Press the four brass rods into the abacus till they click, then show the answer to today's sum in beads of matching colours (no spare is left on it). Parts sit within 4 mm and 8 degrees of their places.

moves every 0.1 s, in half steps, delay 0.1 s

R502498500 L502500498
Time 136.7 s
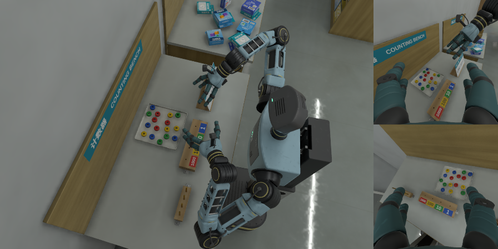C562 R523754426438573471486526595112t519434631i519566631m481566631r481434631e614729490 L521736368469533589595507530112t519566631i519434631m481434631r481566631e529781278

R502494498 L502496498
R502484498e500484500 L502484498e500486500
R502468498e500468500 L502468500e500468500
R502450500e500452500 L504450500e498450502
R504436500e500440498 L504434500e494438502
R504432500e500436498 L504432498e494434502
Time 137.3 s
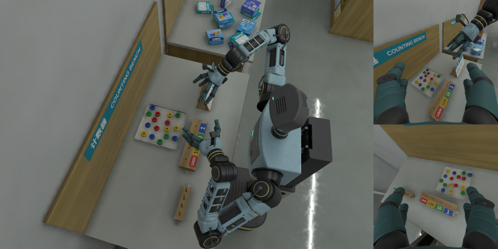C562 R523749425439573471486526595112t519434631i519566631m481566631r481434631e614725490 L521732368469533589595507530112t519566631i519434631m481434631r481566631e529777278

R504436498e500438498 L502436498e498438502
R502440498e500440498 L502440498e500442500
R502444498e500444500 L502444500e500446500
R502446500e500446500 L502446500e502448500
R502444500e500444500 L502444500e502446500
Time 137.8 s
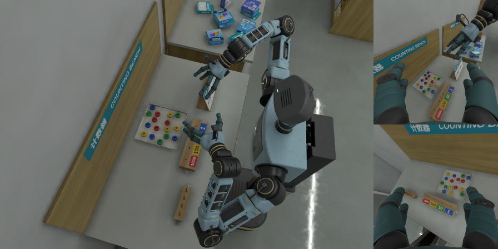C562 R523737425438573471486526595112t519434631i519566631m481566631r481434631e614713490 L521719368469533589595507530112t519566631i519434631m481434631r481566631e528764279

R502442500e500442500 L504442498e502444500
R502444498e498442500 L504444498e502444500
R504452498e498448502 L504452498e506454498
R504468498e498462502 L502468498e508468497
hold
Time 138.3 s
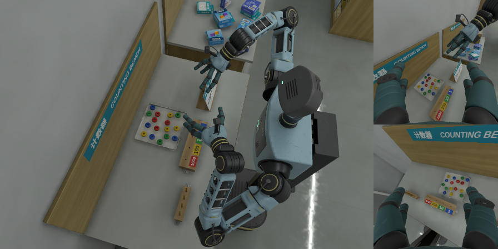C562 R523726426438573471486526595112t519434631i519566631m481566631r481434631e614702490 L521708368469533589595507530112t519566631i519434631m481434631r481566631e528753279

hold
hold
hold
R502498498498502500500
R500498496486506497500
R496498494463514490500
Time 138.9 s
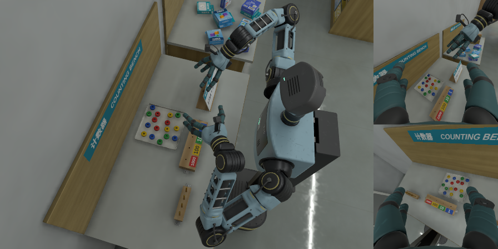C562 R523724426438573471486527595112t519434631i519566631m481566631r481434631e614699490 L521706368469533589595507530112t519566631i519434631m481434631r481566631e529751278

R489498491435524482500e499546516
R479496489402536472500e499570520
R469492488371546458500e495594522
R457486491340554442500
R444484496315556422500e479644513
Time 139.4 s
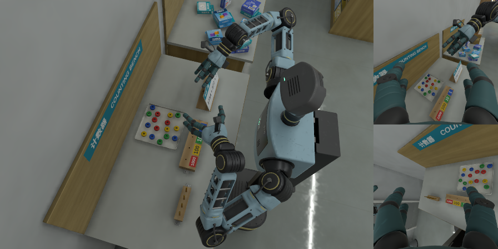C562 R520723423441562448509569572112t519434631i519566631m481566631r481434631e614709493 L521706368469533589595507530112t519566631i519434631m481434631r481566631e529751278

R426490503293554401500e472660502
R410506508278546380500e461670485
R394534507266536361500e449680463
R381572492259520343500e436682440
R373612456256506330500e422674415
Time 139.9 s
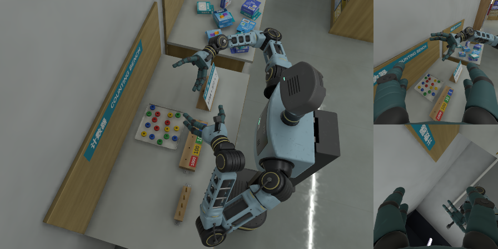C562 R505721423437501422568548445112t519434631i519566631m481566631r481434631e608741493 L521706368469533589595507530112t519566631i519434631m481434631r481566631e529751278

R373650404260492319500
R391676343271486313500
R428692282293484311500e392602375
R479696237327486311500e390570377
R536686219366488318500e392542383
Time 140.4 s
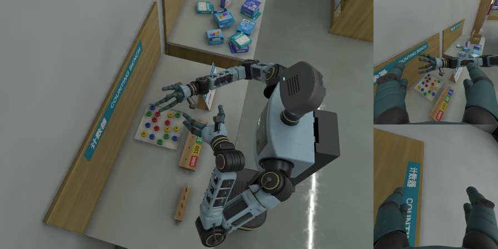C562 R480749405417480448517402511112t519434631i519566631m481566631r481434631e590773472 L521706368469533589595507530112t519566631i519434631m481434631r481566631e529751278

R588670228403490330500e399518394
R626650257438492348500e408500406
R645630302465496370500e420490417
R645604352487498395500e433484430
R626580398499500420500e448484445
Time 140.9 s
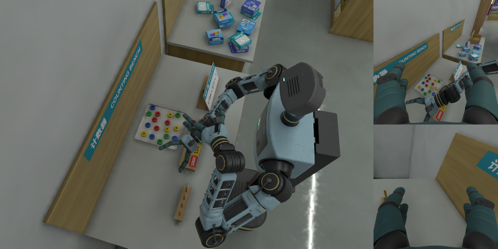C562 R494784352429537440430471565112t519434631i519566631m481566631r481434631e572779450 L521706368469533589595507530112t519566631i519434631m481434631r481566631e529751278

R594554438504500446500e461486462
R558532468506500468500e476490477
Re487494491
R510502499502500494500
R504500502
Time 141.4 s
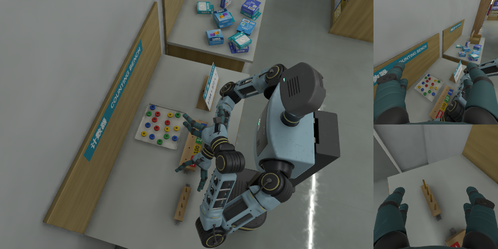C562 R513797338448561441425499566112t519434631i519566631m481566631r481434631e565777442 L521706368469533589595507530112t519566631i519434631m481434631r481566631e529751278

hold
hold
R502498502
hold
hold
R504496504
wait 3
